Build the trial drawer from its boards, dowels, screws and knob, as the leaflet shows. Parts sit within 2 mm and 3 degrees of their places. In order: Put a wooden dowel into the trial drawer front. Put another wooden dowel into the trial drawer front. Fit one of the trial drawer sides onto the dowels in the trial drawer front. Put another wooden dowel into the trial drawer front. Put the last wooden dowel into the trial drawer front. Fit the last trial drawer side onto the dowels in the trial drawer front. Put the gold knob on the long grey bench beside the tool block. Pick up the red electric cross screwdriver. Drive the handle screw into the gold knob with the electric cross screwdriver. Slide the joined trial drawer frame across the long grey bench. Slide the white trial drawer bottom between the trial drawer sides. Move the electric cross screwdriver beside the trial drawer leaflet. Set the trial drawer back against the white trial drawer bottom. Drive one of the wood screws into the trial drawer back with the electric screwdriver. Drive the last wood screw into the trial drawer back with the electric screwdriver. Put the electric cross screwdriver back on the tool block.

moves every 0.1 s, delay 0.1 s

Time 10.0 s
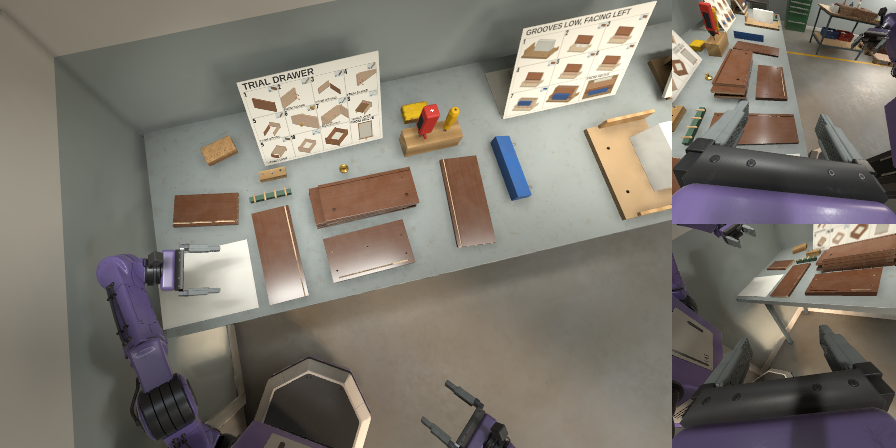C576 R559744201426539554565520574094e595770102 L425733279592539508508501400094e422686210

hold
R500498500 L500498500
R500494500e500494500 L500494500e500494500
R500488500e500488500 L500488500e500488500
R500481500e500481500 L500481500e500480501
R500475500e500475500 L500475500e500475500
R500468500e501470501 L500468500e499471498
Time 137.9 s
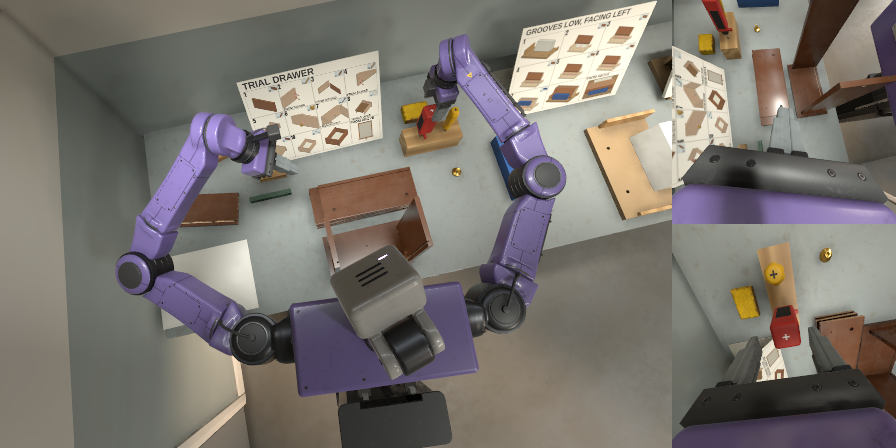C576 R567738396500600500523500403066e608691323 L475706335563578497492503400000e396699274

R500530497
R500536498
R500538499
R500535500
R500525500
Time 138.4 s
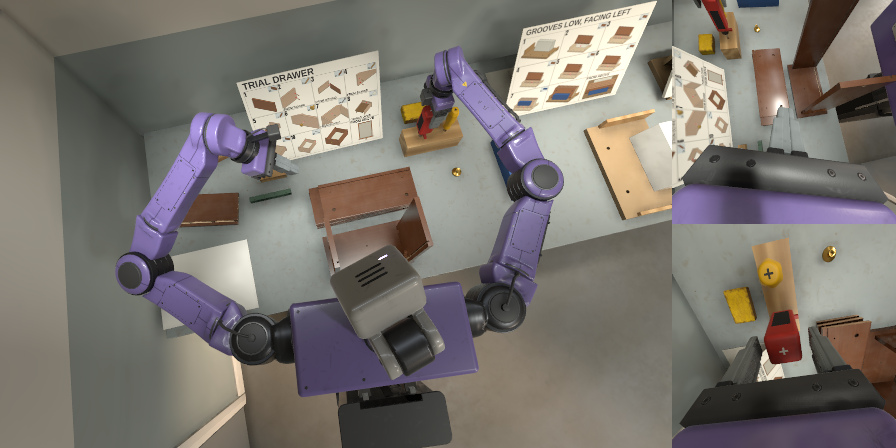C576 R567748395501600500524500403066e610696323 L475706335563578497492503400000e396699274

hold
hold
hold
hold
R501500500500500500460
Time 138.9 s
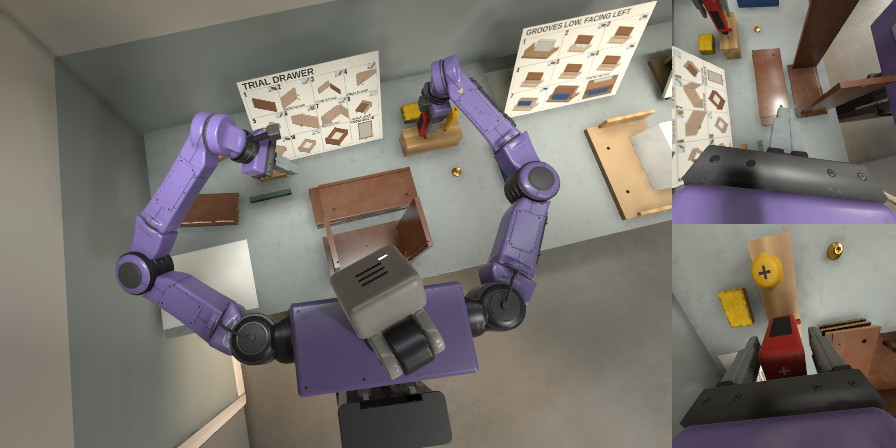C576 R567754395501600500524500403066e610699323 L474706335563578497492503400000e396699274

R501500500500500500460
R501500500500500500460
R500500500500500500490
R500500500500500500490
R500500500500500500490
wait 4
R500497499 L500497500
R500491499e500492500 L500491500e500491500
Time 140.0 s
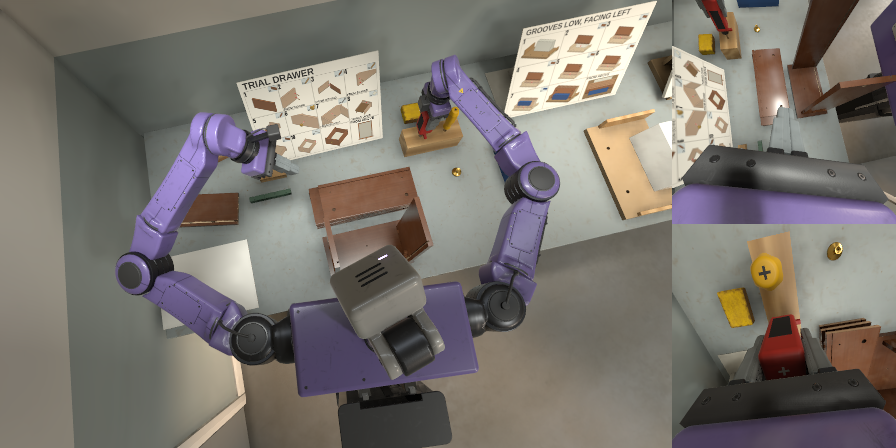C576 R567754395500600500524500403046e610699323 L474706335563578497492503400000e396699274

R500481499e500483500 L500481500e500481500
R500472499e499474500 L500474499e500473500
R500470499e499471500 L500472498e499472500
R500474499e499475500 L500477498e499477500
L500486499e499485499
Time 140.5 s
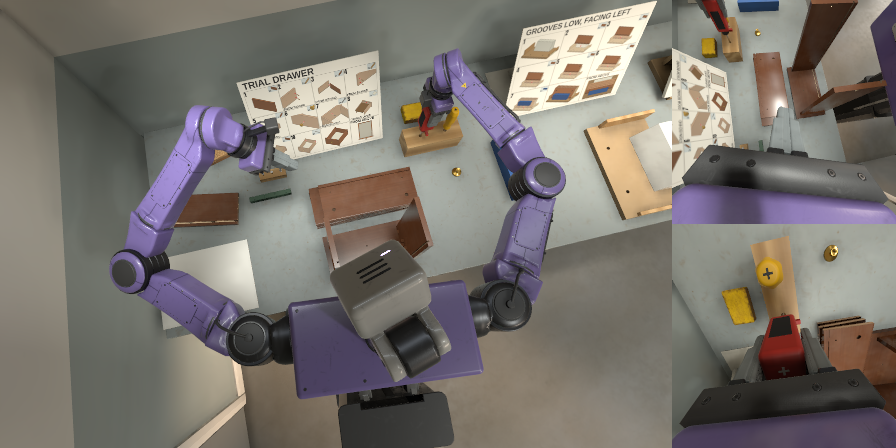C576 R567748395500600500524500403046e610693323 L475699335563578497492503400000e396692274

Le500493500
hold
hold
hold
hold
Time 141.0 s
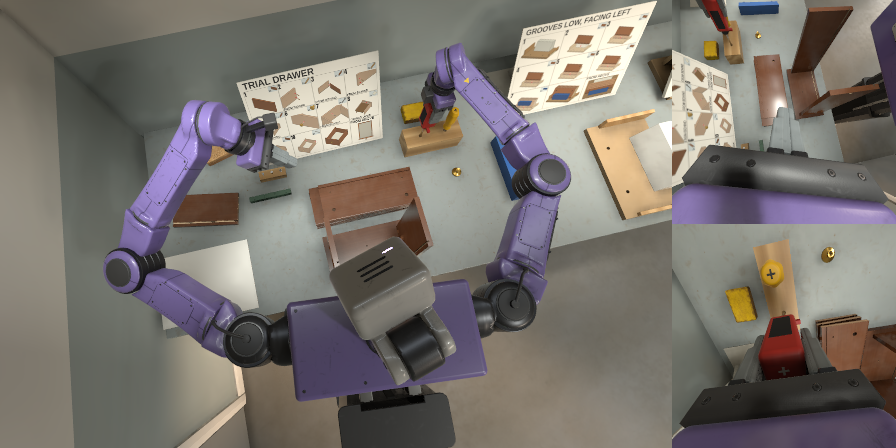C576 R567744395500600500524500403046e610689323 L475696335563578497492502400000e396688274

R500486499 L506499499
R500474500 L512499499
R500462500 L520499498
R498459498 L526500497
R485471491500503500500 L529500497
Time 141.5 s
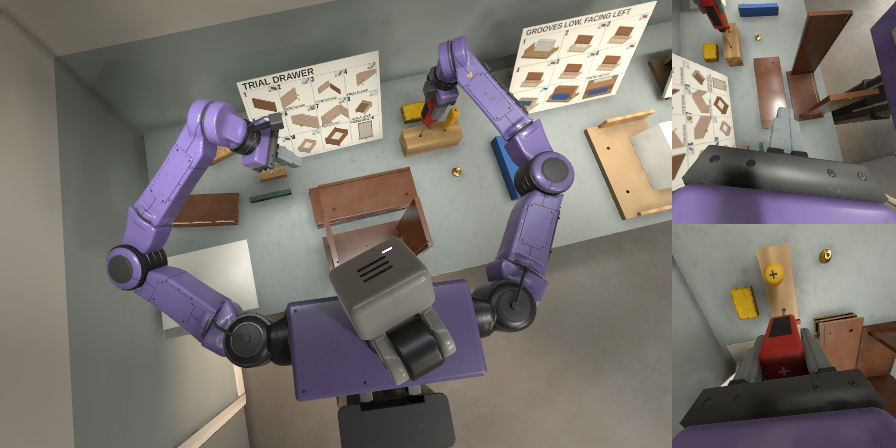C576 R567737395500600500524500403046e610686323 L478696335563578497492502400000e397688276

R469487484500506500500 L530500497
R455504478499508500500 L527500498
R449513475499509500500 L524500498
R452514476499508500500 L520500498
R461512480500507500500 L516499498
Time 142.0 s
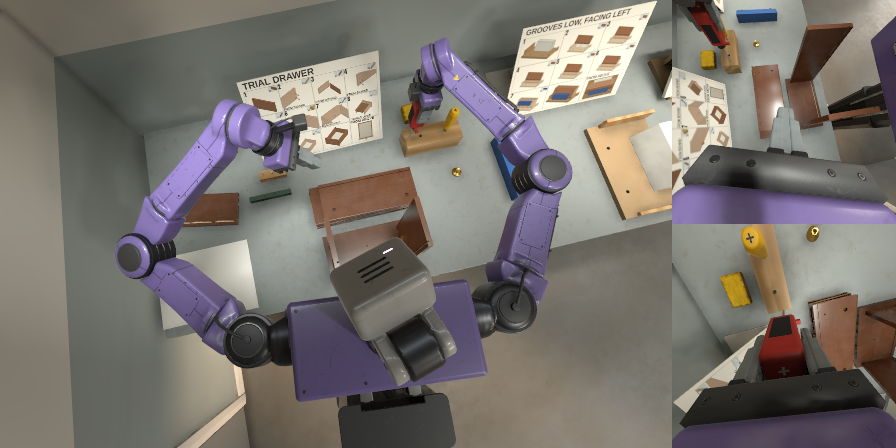C576 R555734389501600499515499401046e608684324 L489696334563578497492502400000e401688281

R475507487 L511499498
R488503493
hold
hold
hold
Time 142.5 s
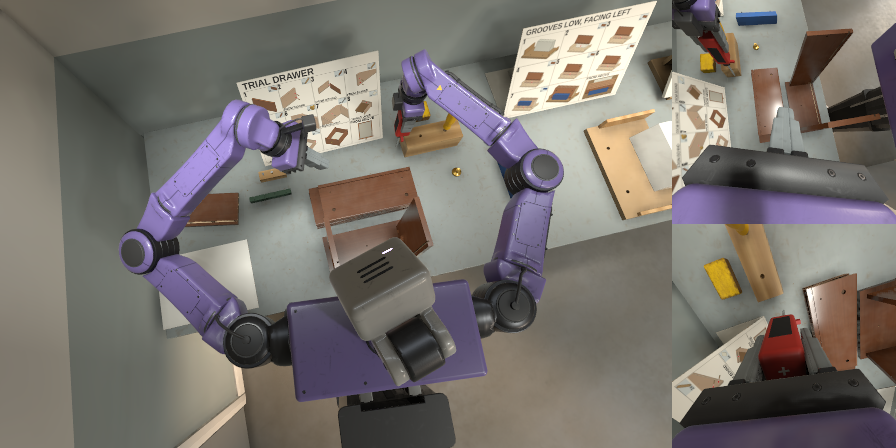C576 R547737384501600499511499401046e605687325 L493696334563578497492503400000e402688284

hold
B500500503
B500500512
B500500526
R498498499 B500500540
L497500499 B500500553
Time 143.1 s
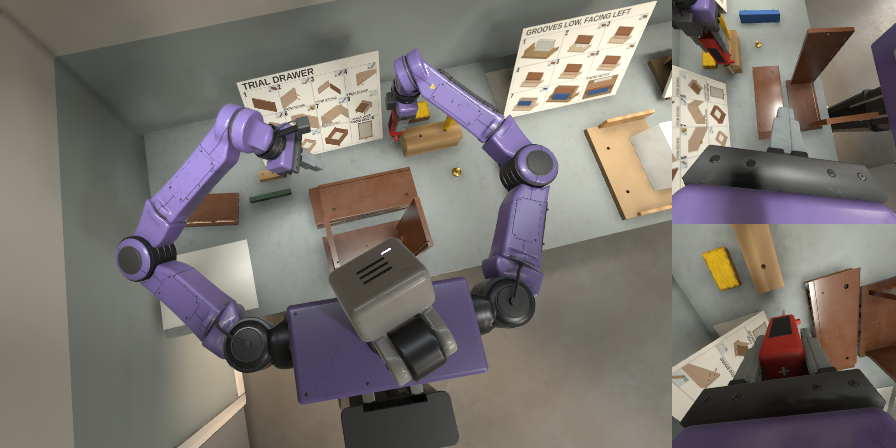C576 R540737385500600499515499401046e602687327 L489696333563578500497502400000e401688280

R496498499 B500500563
B500500571
L499499498 B500500577
B500500581
B500500581
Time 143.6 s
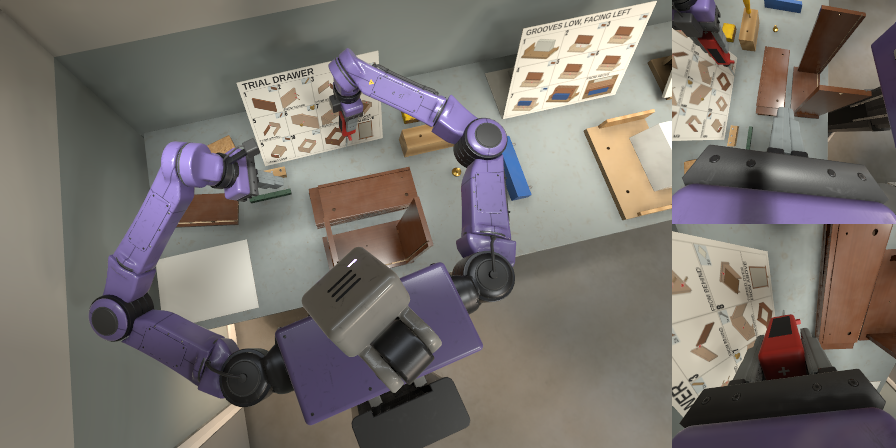C576 R502737385501600500538499408046e578687342 L465696322561578515520502402000e393688251

R499498499 B500500579
L500500499 B500500575
B500500568
B500500558
R502499500 B500500547
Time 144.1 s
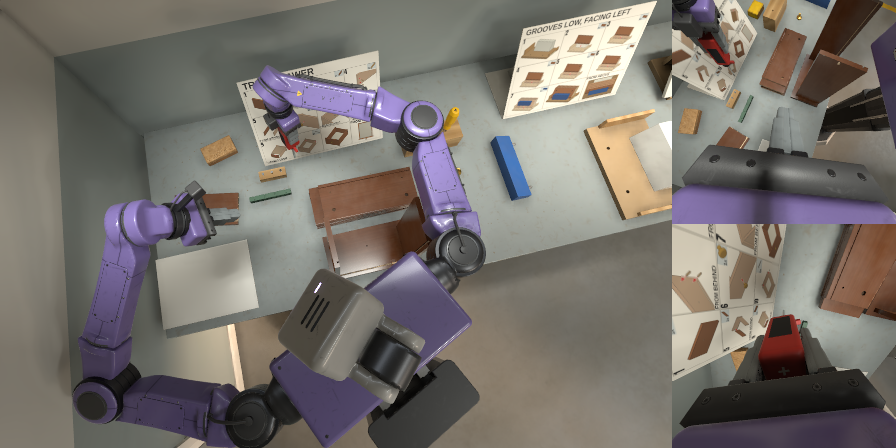C576 R462737374501600500561499421046e546687353 L442696303555578530545503411000e392688215

B500500534
R503499501 L502500501 B500500520
hold
R503499501 L502500502
hold
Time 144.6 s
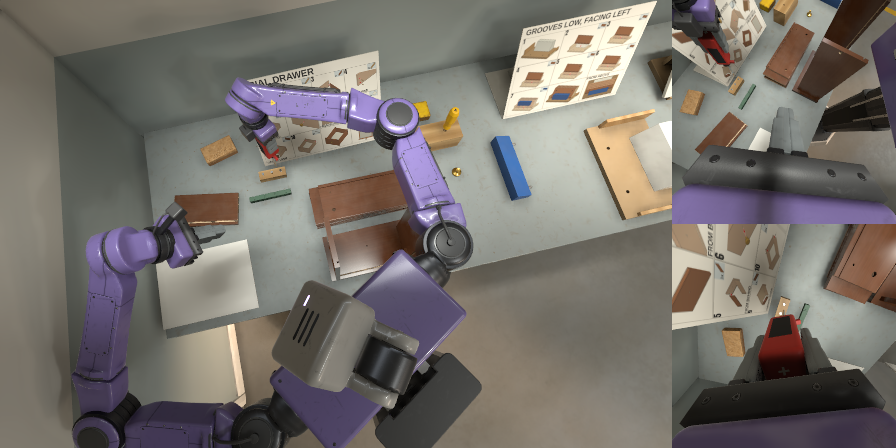C576 R450737368501600500567499426046e532687355 L437696296553578535553503415000e394688201

hold
L500499499
hold
hold
hold
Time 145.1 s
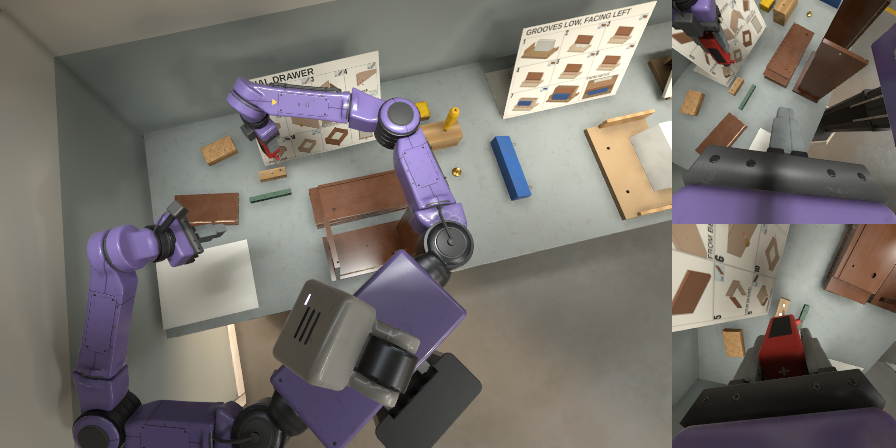C576 R451737368501600500567499426046e533687355 L437696296553578535553503415000e394688202

R502505501
R504511501500501500500
R504517501
R502518500
R501512500
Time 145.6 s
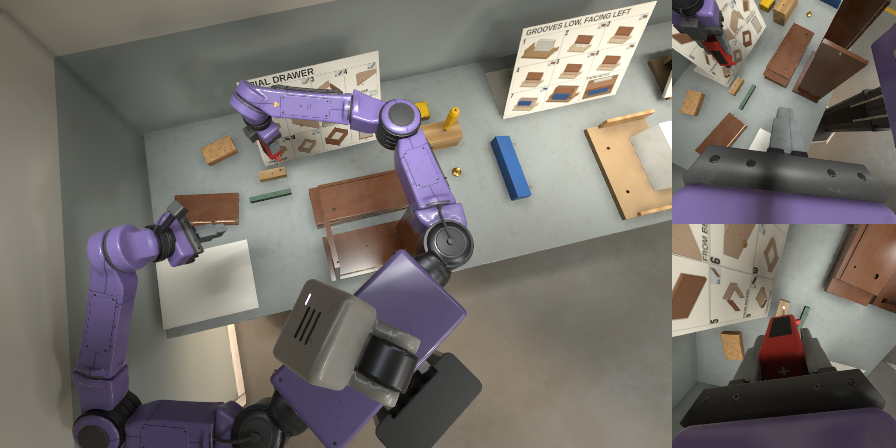C576 R451741368501600500567499426046e534688355 L437696296553578535552503415000e394688202

R501507500
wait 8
R500498499
hold
hold
R500499499
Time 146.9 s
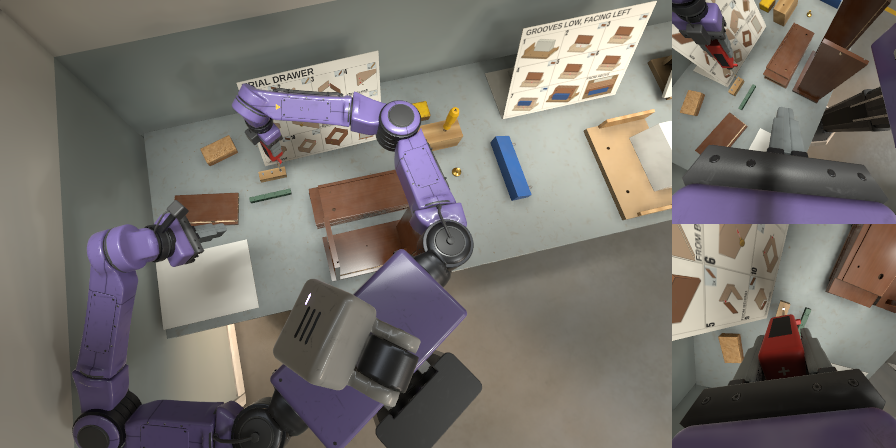C576 R452743368501600500567499426046e534690355 L437696296553578535552503415000e394688202

R500501499
R500503499
R500505499
R500505500
R500505500
R501505500
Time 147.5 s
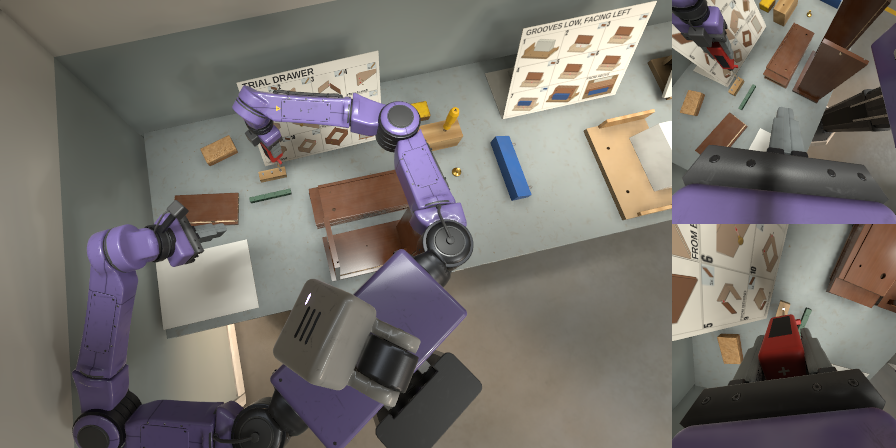C576 R451745368501600500567499426046e534691355 L437696296553578535552503415000e394688202

R501505499
R501504499
R500499500
R500498500
hold
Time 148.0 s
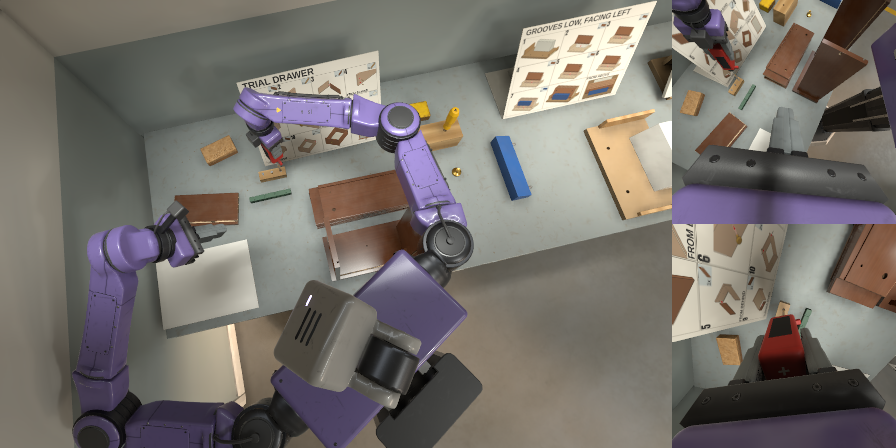C576 R452746368501600500567499426046e534691355 L437696296552578535552503415000e394688202

hold
hold
hold
hold
R500500500
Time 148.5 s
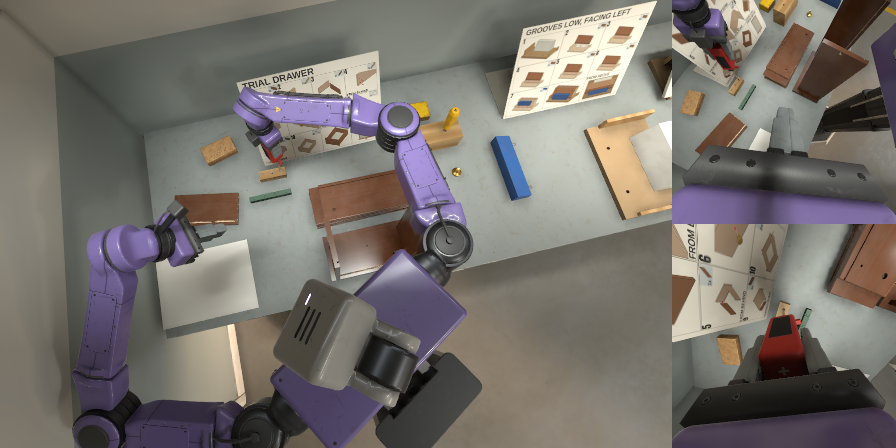C576 R451746368501600500567499426046e534691355 L437696296553578535552503415000e394688202

R500501500
hold
R501502499
hold
hold
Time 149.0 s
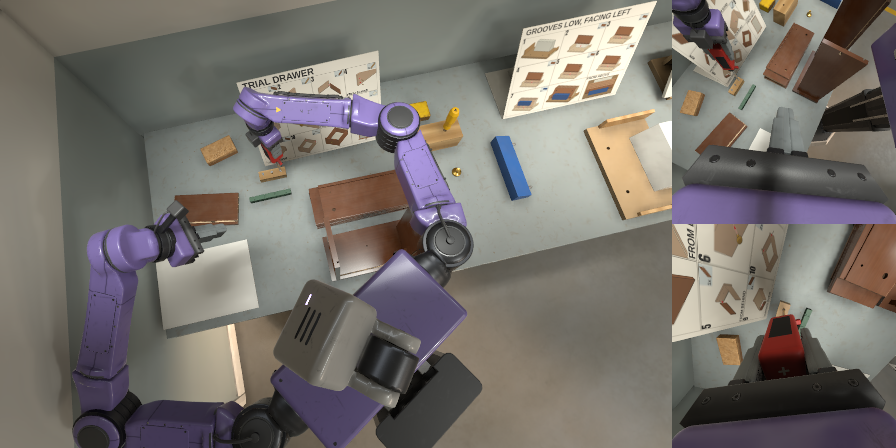C576 R451746368501600500567500426046e534691355 L437696296552578535552503415000e394688202

hold
hold
hold
hold
R500501500
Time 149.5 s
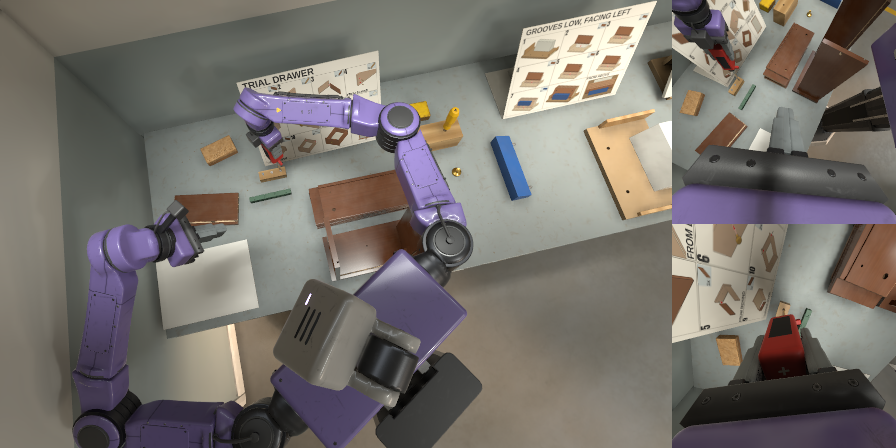C576 R452747368501600500567499426046e534692355 L437696296553578535552503415000e394688202

hold
hold
R500490500
R500480500
R500471500
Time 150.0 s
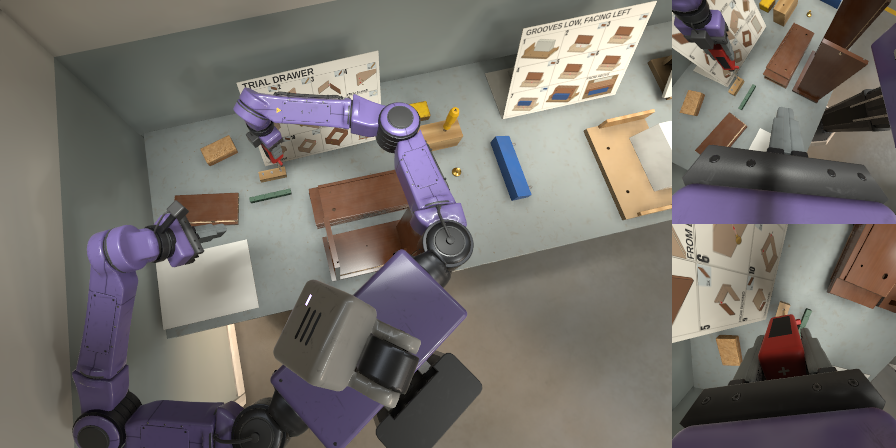C576 R452746368501600500567499426046e534692355 L437696296552578535552503415000e394688202

R500469499
R500476499
hold
hold
hold
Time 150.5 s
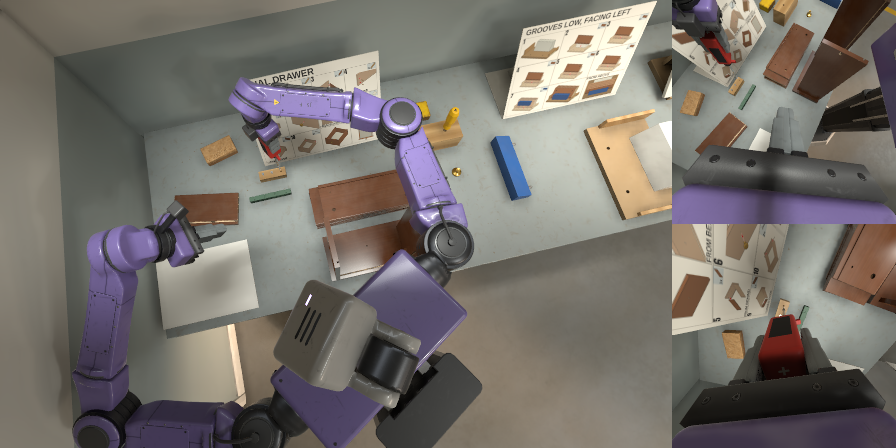C576 R452737368501600500567499426046e534687355 L437696296552578535552503415000e394688202

hold
hold
hold
R514494505500494499500
R529490511499488498500
R547484519499479497500
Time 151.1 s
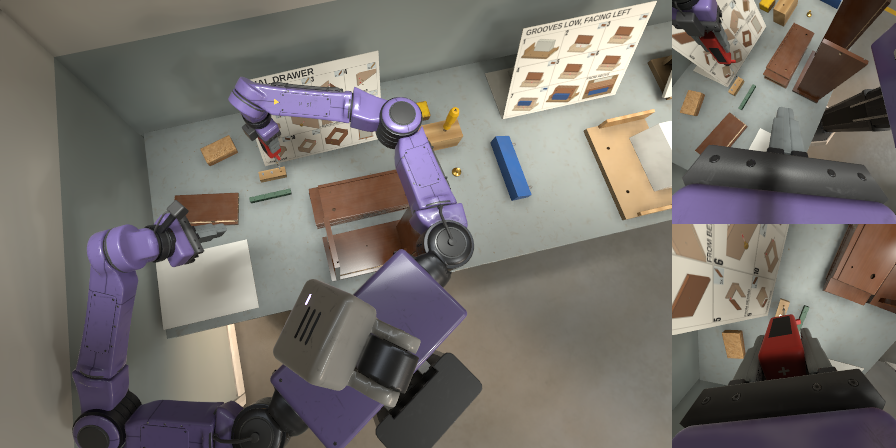C576 R452737368501600500567499426046e534687355 L437696296553578535552503415000e394688202

R558480522499473496500
R565478525499469496500
R566477527499467497500
R566477528499466499500
R564478530499465500500
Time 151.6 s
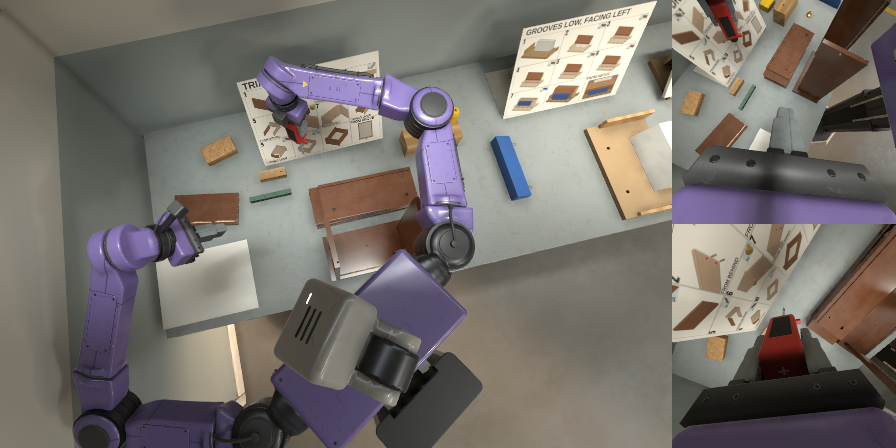C576 R473730378505600500588496453046e551681358 L437696296553578535552503415000e394688202

R562479530499466502500
R558480530499468503500
R549483526499472504500
R539487521500478503500
R524491514500486502500
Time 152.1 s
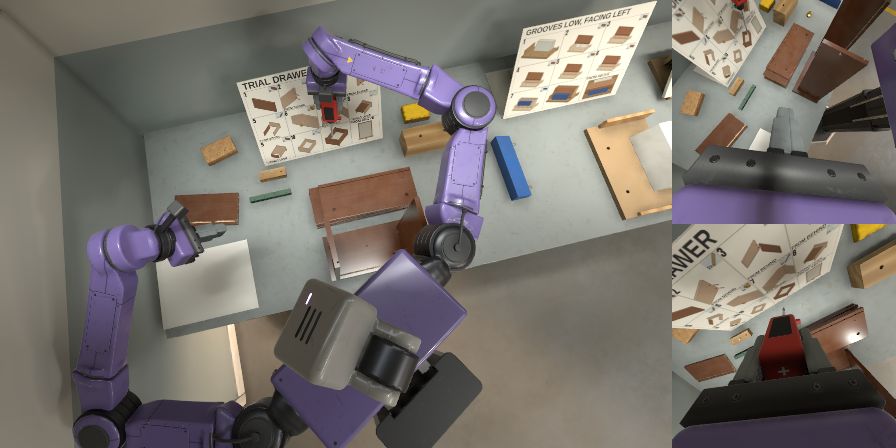C576 R496723390502600501600498496046e571677356 L437696296553578535552503415000e394688202

hold
R504497503500497500500
hold
hold
hold
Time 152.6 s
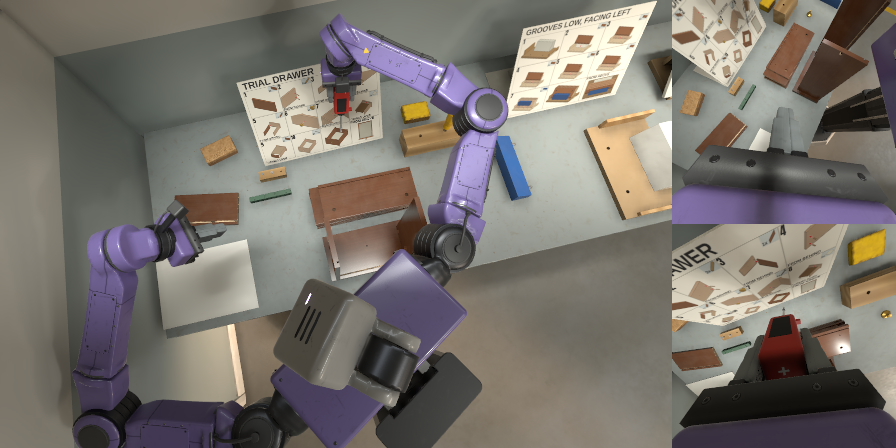C576 R502721394500600501600500508046e575677354 L437696296553578535553503415000e394688202

B499500503
B497500510
B494500522
R499498498 B491500535
R498497497 L499499497 B488499547
